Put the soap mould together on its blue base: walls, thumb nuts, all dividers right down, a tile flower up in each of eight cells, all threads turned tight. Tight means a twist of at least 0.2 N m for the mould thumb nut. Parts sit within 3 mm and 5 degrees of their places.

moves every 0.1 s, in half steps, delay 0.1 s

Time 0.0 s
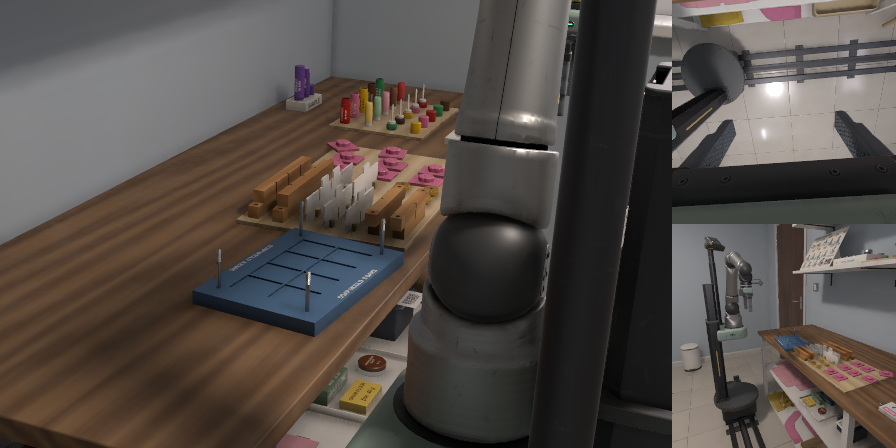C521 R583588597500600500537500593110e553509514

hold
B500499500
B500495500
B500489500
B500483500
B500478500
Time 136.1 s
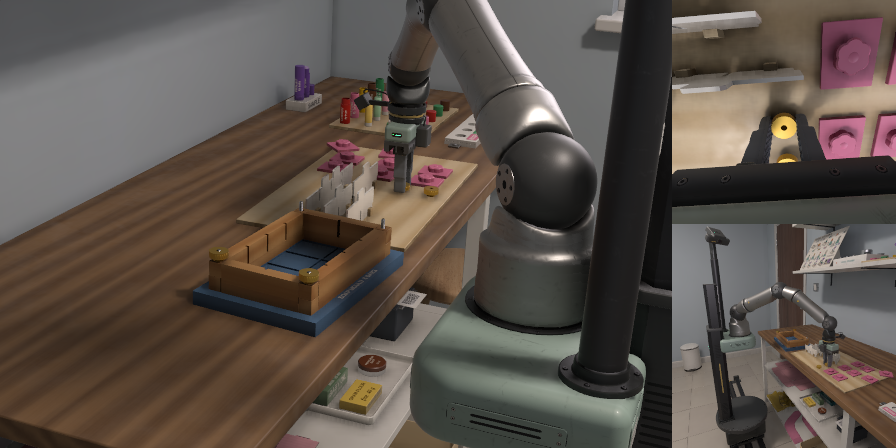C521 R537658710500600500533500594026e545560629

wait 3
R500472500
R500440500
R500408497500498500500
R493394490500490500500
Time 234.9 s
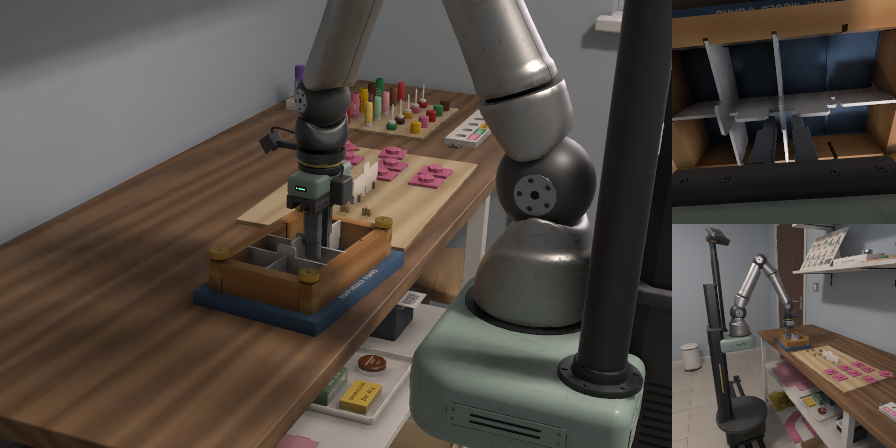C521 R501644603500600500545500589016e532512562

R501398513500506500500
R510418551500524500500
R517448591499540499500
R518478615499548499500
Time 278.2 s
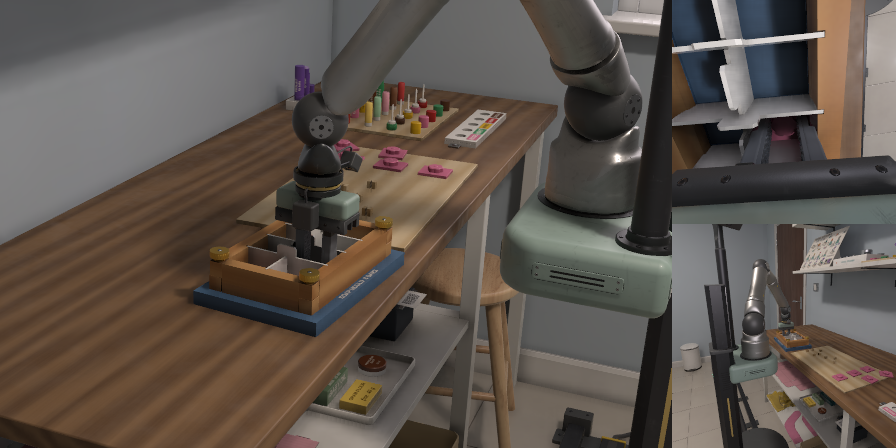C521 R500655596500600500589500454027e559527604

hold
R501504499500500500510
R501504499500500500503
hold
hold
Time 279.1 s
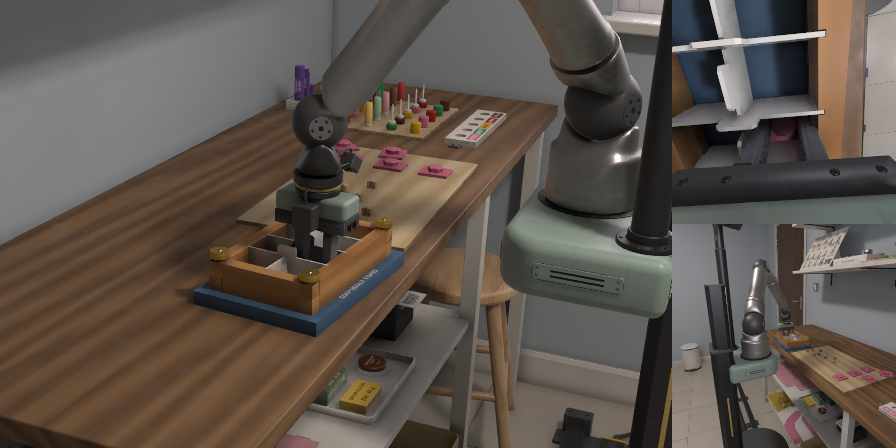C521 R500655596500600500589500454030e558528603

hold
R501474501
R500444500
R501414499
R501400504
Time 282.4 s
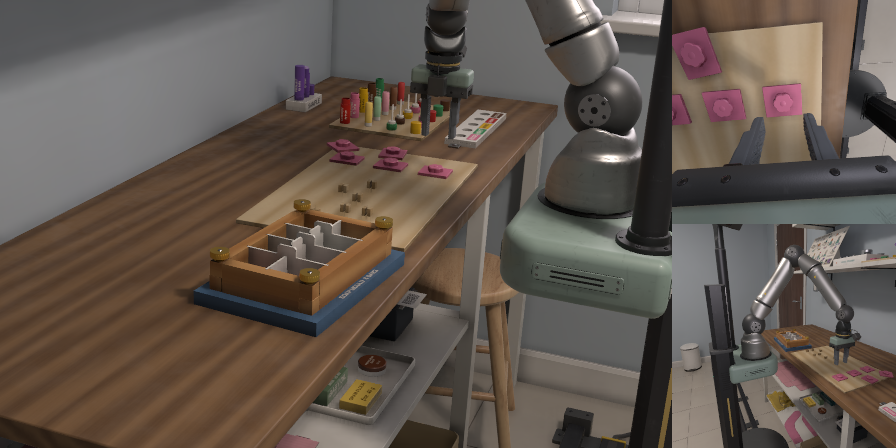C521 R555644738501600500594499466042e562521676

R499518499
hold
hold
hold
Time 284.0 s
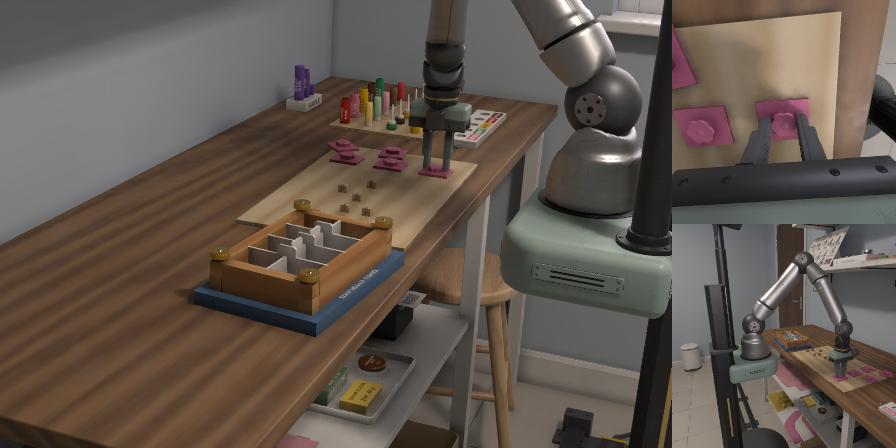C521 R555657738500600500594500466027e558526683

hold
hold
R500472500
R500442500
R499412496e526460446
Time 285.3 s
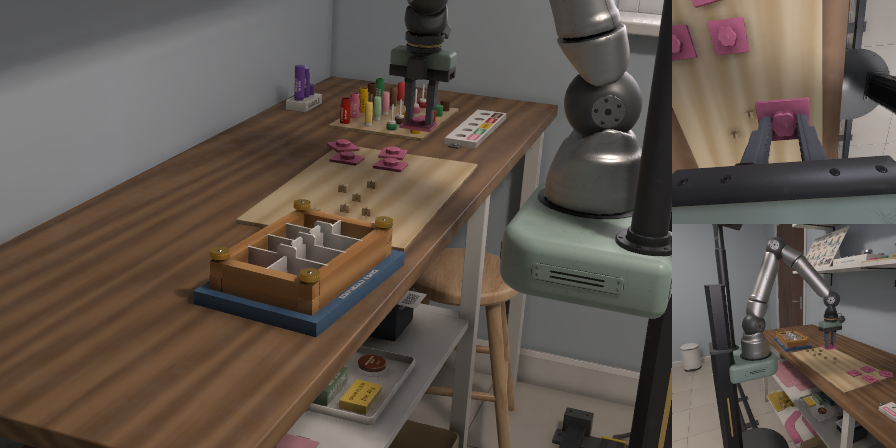C521 R540627709500600501593500463027e577508651

R445502392
R445500392499504501500
R446500394
R446500394499502501500
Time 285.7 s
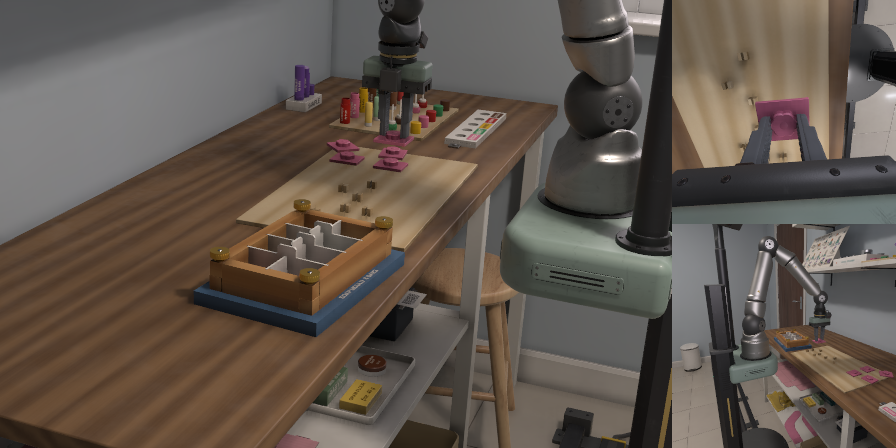C521 R528627685500600500592500461027e580507643

R443500394500502500500
R445500392500504500500e484508457
R445500392e481510454
R445500392499502501500e480512456
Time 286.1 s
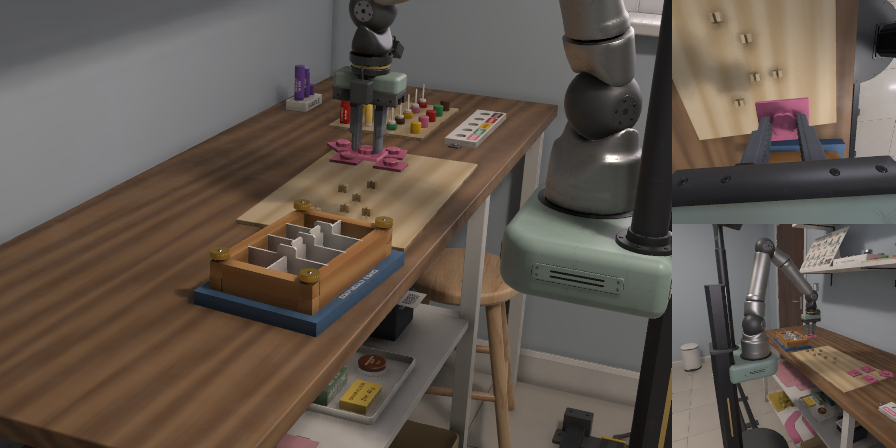C521 R516628661500600501591500459027e577508634

R445500392
R445500392500502500500
R446500394500504500500
R446500394
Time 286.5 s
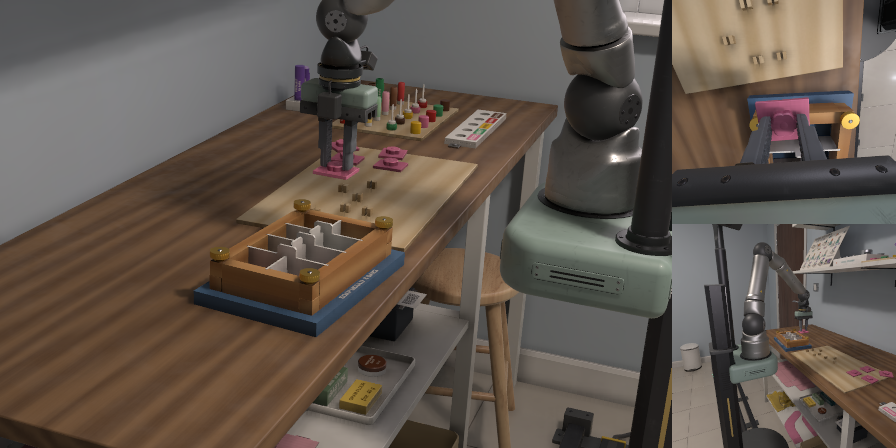C521 R503628637500600501591500458027e572513623

R445500392499502501500
R445504395499502501500
R449508402499502501500
R461522421
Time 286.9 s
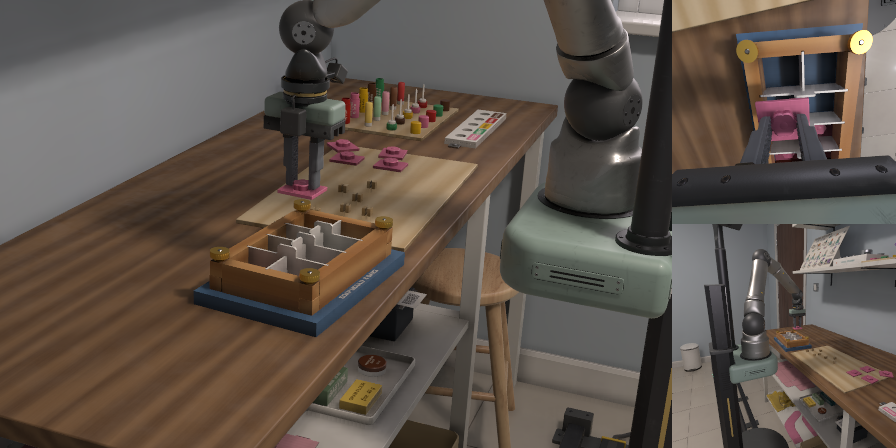C521 R491628613500600501590500456027e565519612

R472536444500502500500
R485538473
R494532494
R500516503
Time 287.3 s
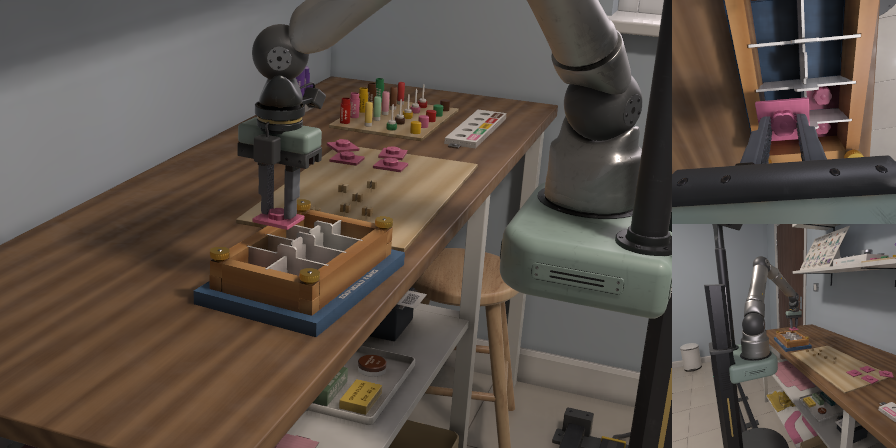C521 R486635603500600501589500455027e560525607

hold
hold
R500506500
R499512499
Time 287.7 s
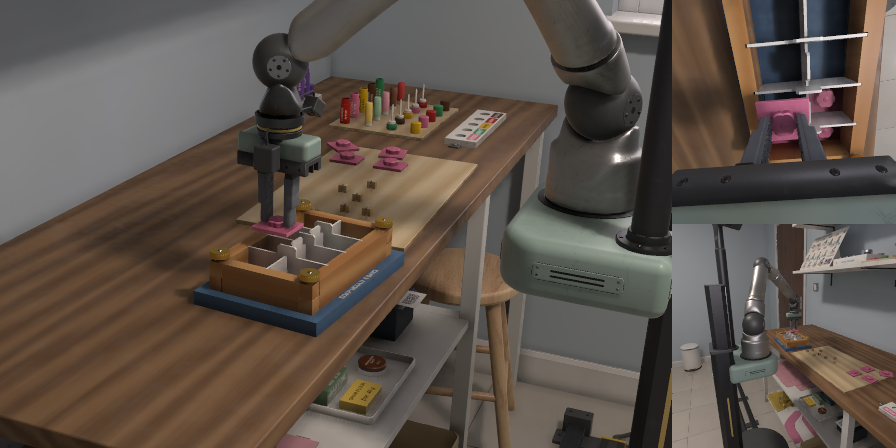C521 R486637603500600500589500455027e559526606

R500514500
R500512500
R500514500
R500518500
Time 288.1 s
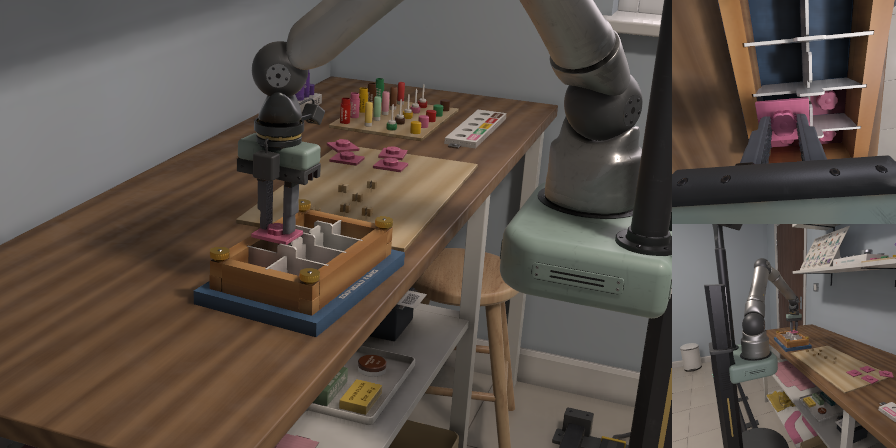C521 R486640603500600500589500455027e558527606

R501518501
R500516500
R500520500
R500526500
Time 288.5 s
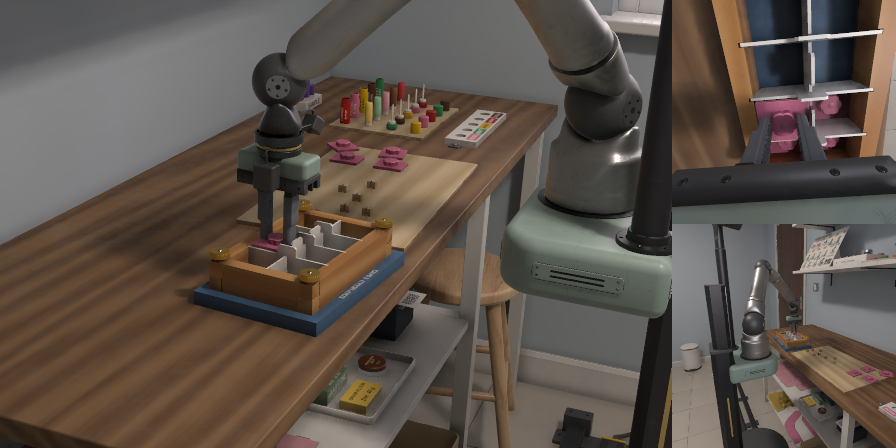C521 R486645603500600500589500455027e556529605

R500530500
R500532500
R500530500
R500526500
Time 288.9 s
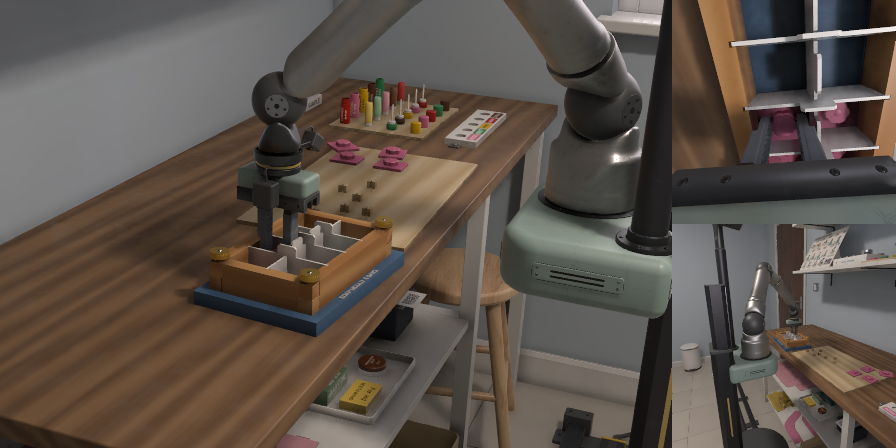C521 R486651603500600500589500455027e553532604

R500518500
R500512500
R500508500
R500504500
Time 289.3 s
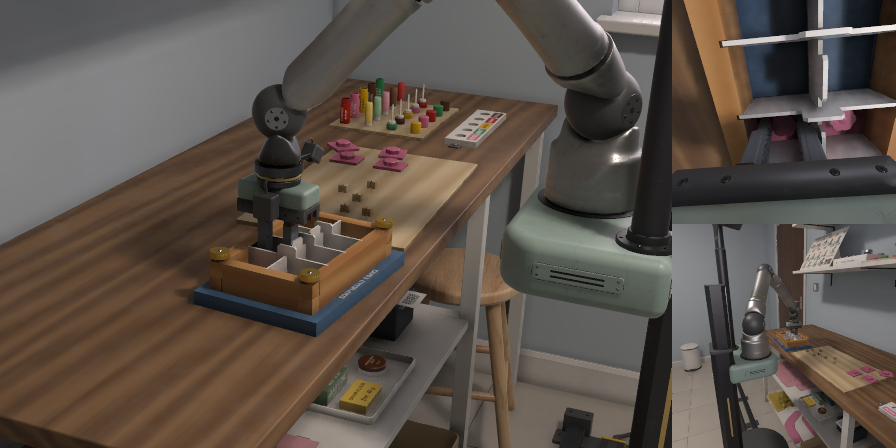C521 R486655603500600500589500455027e551533603

R500502500
hold
hold
R500502500500500500510
R500502500500500500503
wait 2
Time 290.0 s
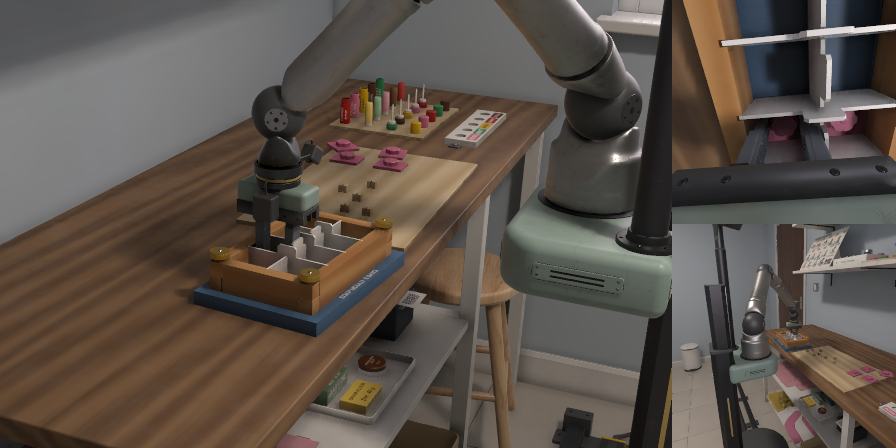C521 R486655603500600500589500455030e551534603

hold
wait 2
R500472500
R500440500
R501408501
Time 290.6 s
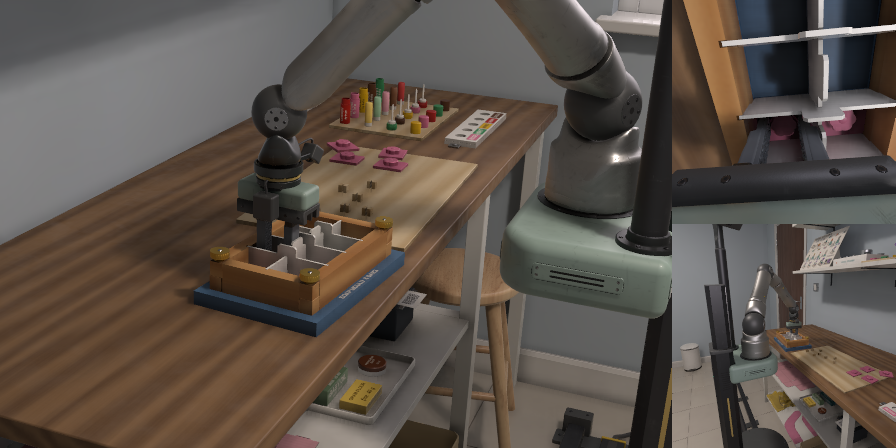C521 R486651603500600500589500455030e554530604

R503394509
R514410544500498500500e546454534
R527440584e540456545
R535470607500498500500
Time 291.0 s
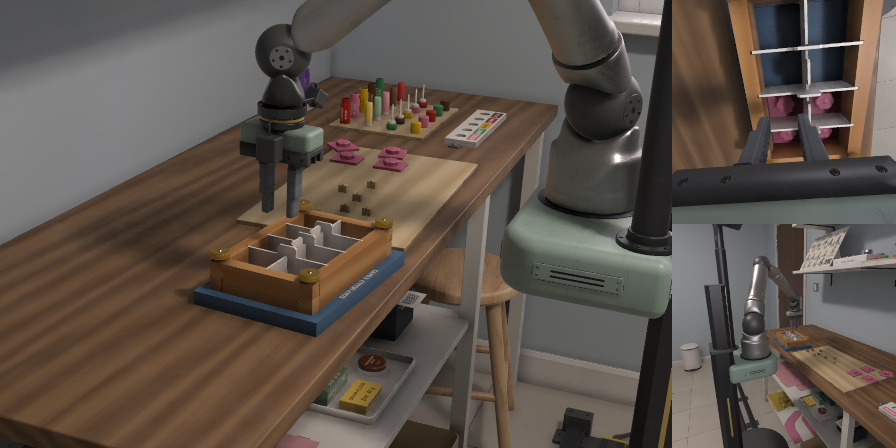C521 R488631610500600500590500456030e564520612

R538490616500498500512
R538500618500498500500
R539500620501496499500
R539500620
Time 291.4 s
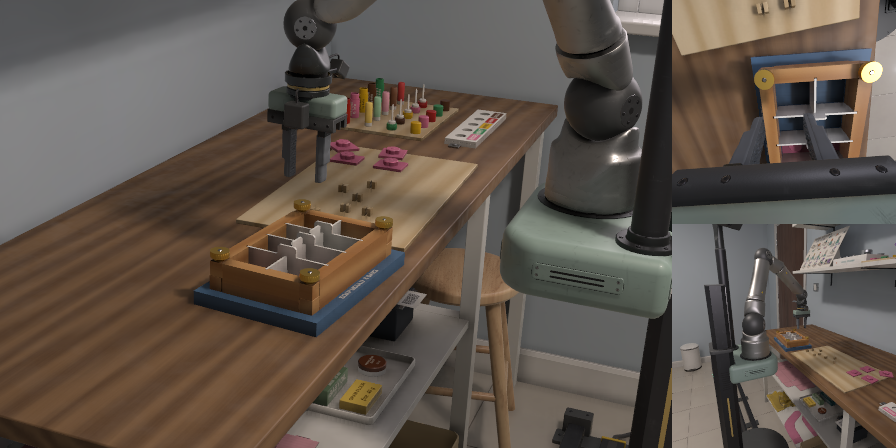C521 R497628636499600500590500457042e568514625

R539500617500498500500
R539500617500496500500
R539500617
R538500618501498499500
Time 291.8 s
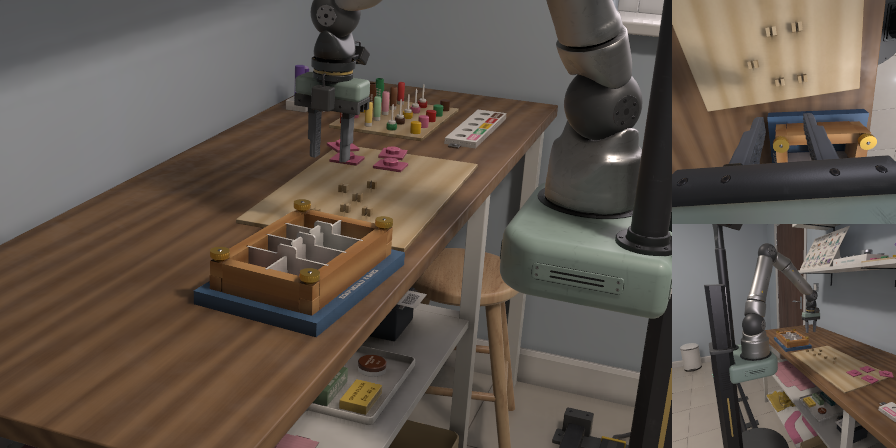C521 R506628662500600500592500460042e569511635

R536500617500498500500
R538500616500498500500
R539500617501496499500
R538500618
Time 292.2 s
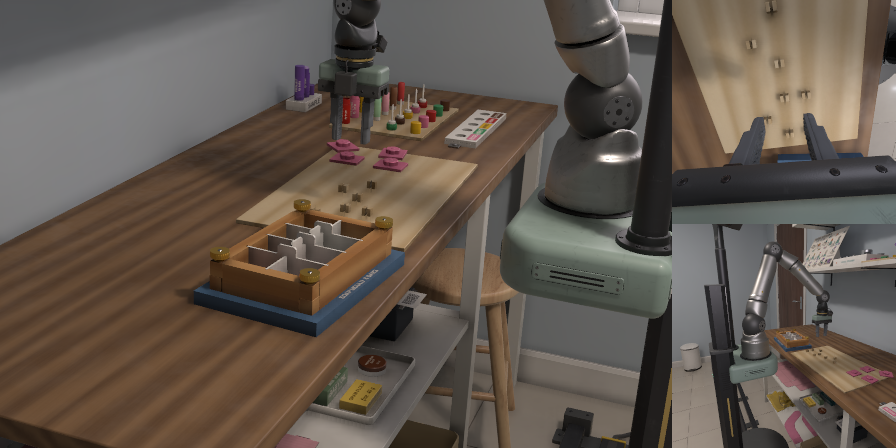C521 R514628689500600500592500461042e568512645

R538500618500498500500e475514543
R538500618500498500500
R539502617501496499500
R539504617
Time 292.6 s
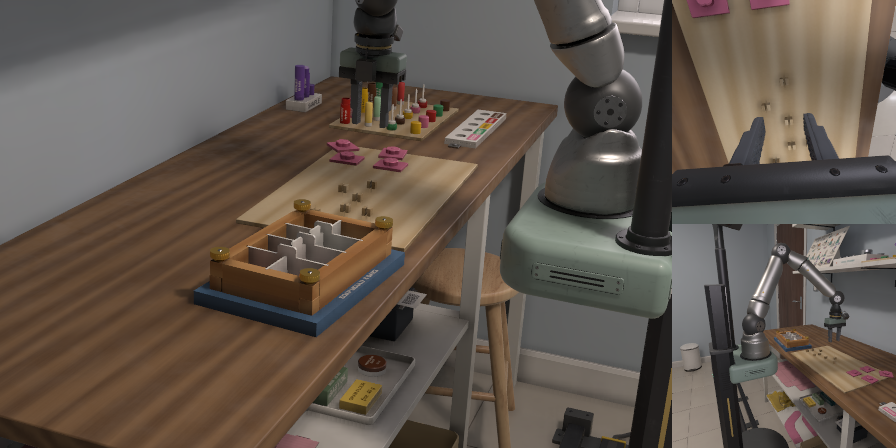C521 R523628715500600499593500463042e562515657

R538508616501498501500
R535526610501498501500
R531546597500498500500
R520564561500498500500
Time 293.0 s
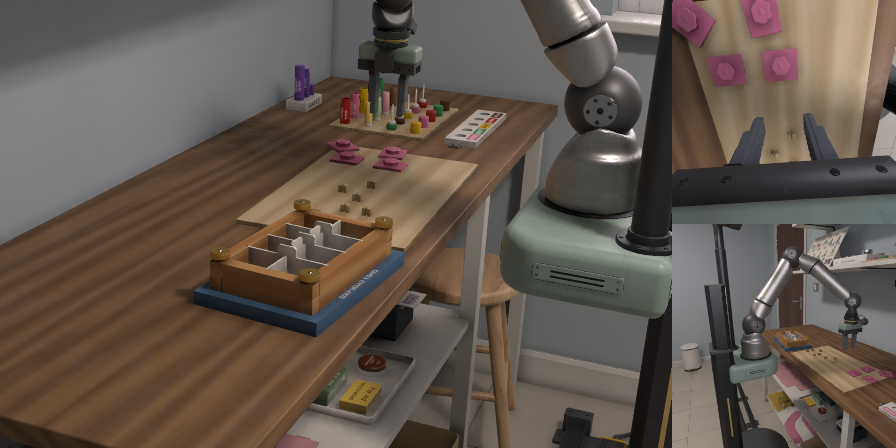C521 R531632740500600500594500465042e556523673

R509570524
R501556504
R500538500
R500518500
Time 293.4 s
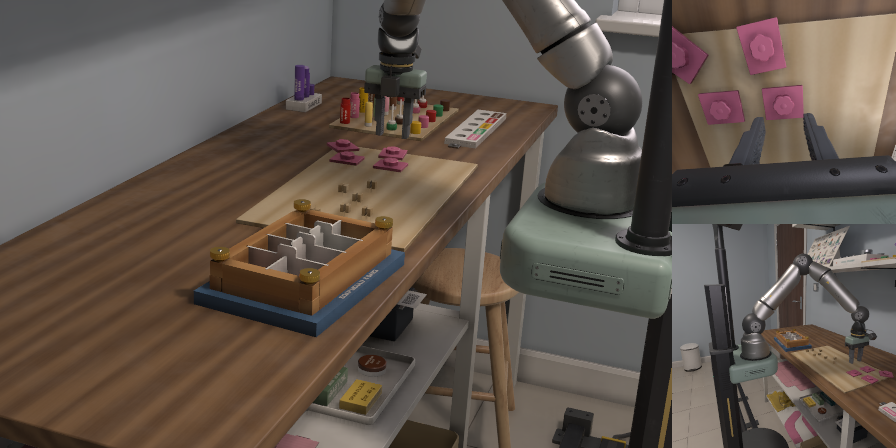C521 R533646746500600500594500466042e552529680

R500506500
hold
hold
R500524500
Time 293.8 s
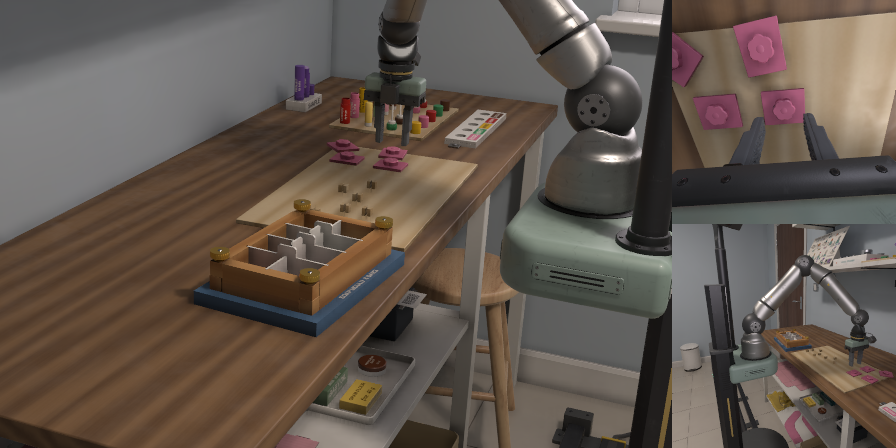C521 R533648746500600500594500466042e552529680

R500546500
R500546500
R500534500
R500518500
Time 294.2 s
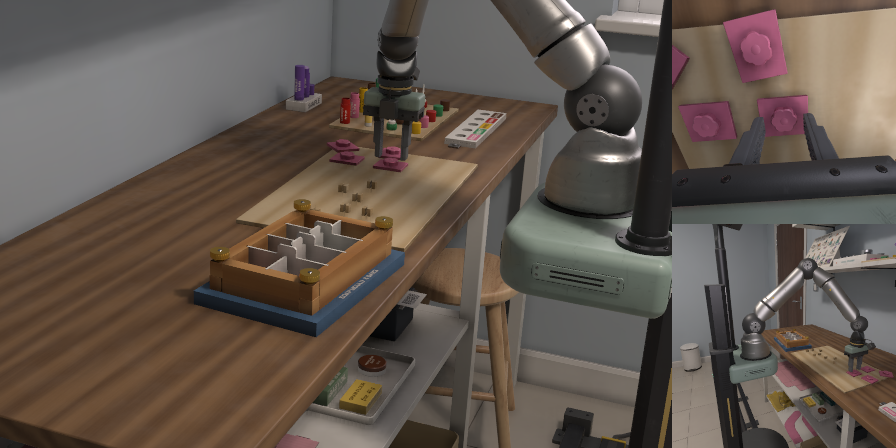C521 R533656746500600500594500466042e549534684

R500508500
hold
hold
R499500499500500500460
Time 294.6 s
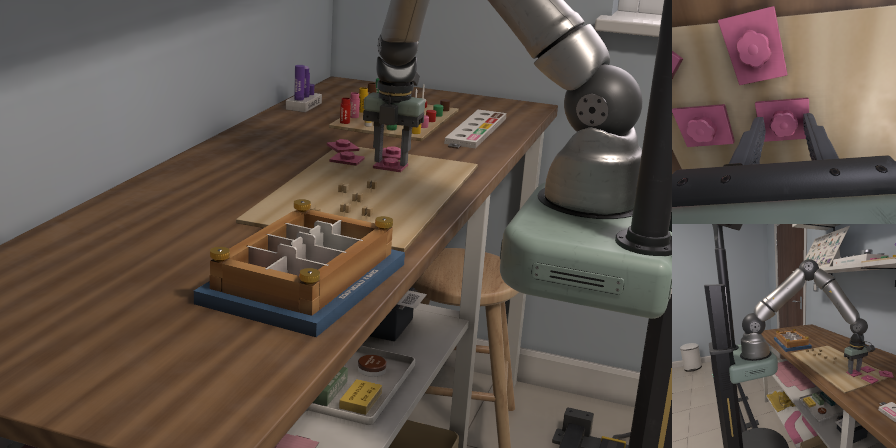C521 R533657746500600500594500466042e549534684

R500500500500500500460
R500500500500500500472
hold
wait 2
R500472500
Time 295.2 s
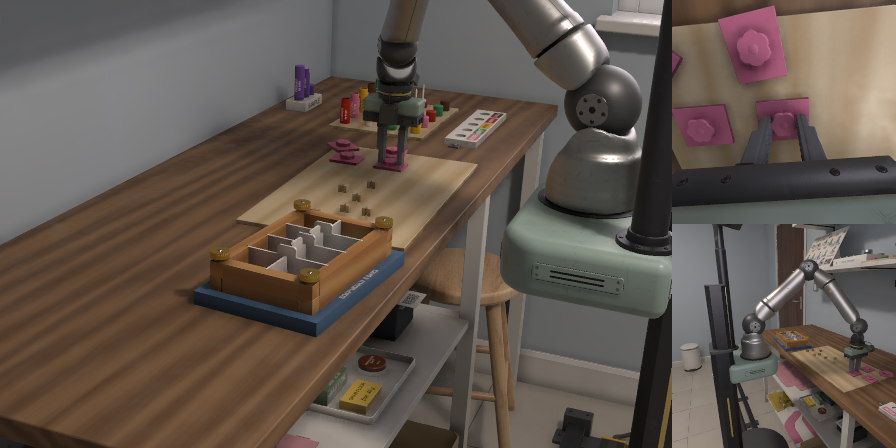C521 R533657746500600500594500466027e549534684

R500440500
R499410496
R497396489
R491406456
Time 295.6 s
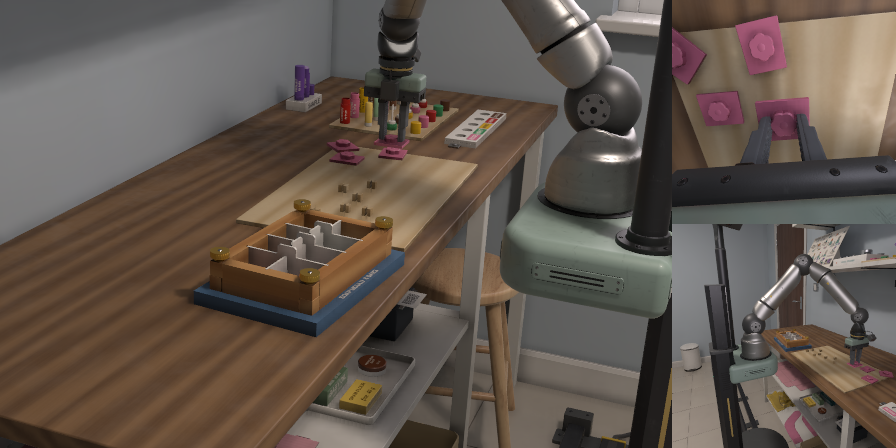C521 R533639745500600500594500466027e555525676

R484428419500502500500
R479456393500504497500e532456417
R479478385499504499500e529466423
R476492382
